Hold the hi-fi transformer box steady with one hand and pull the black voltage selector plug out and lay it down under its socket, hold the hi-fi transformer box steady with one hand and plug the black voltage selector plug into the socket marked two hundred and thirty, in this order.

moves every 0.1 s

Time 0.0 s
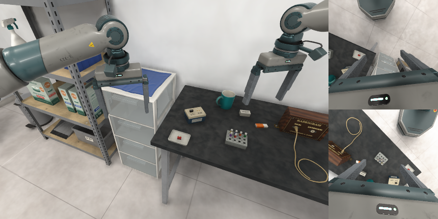C539 R591589372500600500402500480128e631500300 L468595361500600500402500480128e397545317

R499499499 L499499499
hold
R500498498
R502497498
R505496498501501500500 L499499498
R507496498
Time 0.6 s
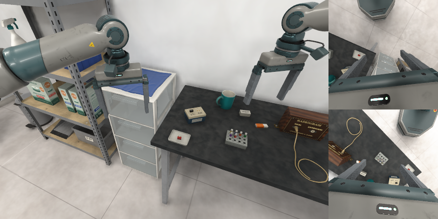C539 R592589372499600500402499481128e632500299 L468595361500600500402500480128e397545317

R510495498502502500500
R512494498502502500500
R514493498502503500500e505500493
R516494498502503500500e505499492
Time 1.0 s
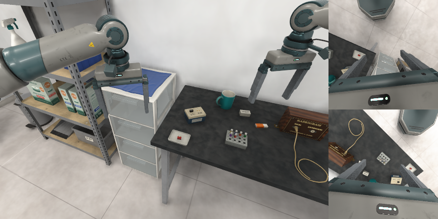C539 R596587372499600502401500483128e634500296 L468595361500600500402500480128e397545317

R518493498502504500500
R520492497503504500500
R523492496503504500500
R524492495503504500500e511504485
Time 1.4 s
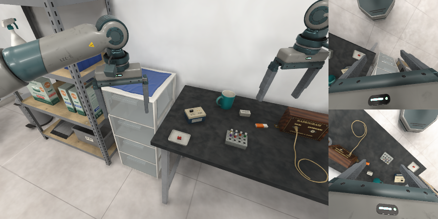C539 R604585371499600506401499488128e638501292 L468595361500600500402500480128e397545317

R526493494503504500500e511504485
R526493494503505501500e512505484
R527494493503505501500e513507483
R528496493503505501500e514509483
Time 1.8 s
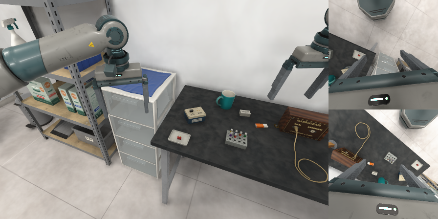C539 R613584370498600509400498493128e643503285 L468595361500600500402500480128e397545317

R528497492503505501500e514511482
R528498492503505502500e515513482
R527499491503505502500e515515482
R527501491503505503500e515516482
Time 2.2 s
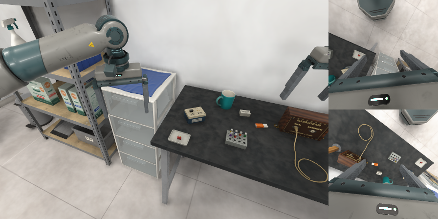C539 R622583368496599513400496499128e649508278 L468595361500600500402500480128e397545317

R526504491503505503500
R524506491503505503500
R522508491503505503500
R520509492503504503500
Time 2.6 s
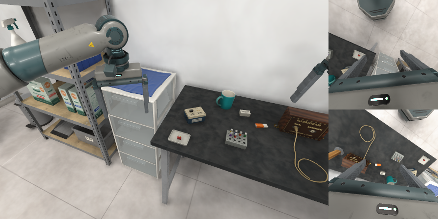C539 R631586365492598517400491504128e654515271 L468595361500600500402500480128e397545317

R518511493503503504500
R515513494503503504500e512528490
R511516496502503504500e512533492
R508517497502502504500e510532496
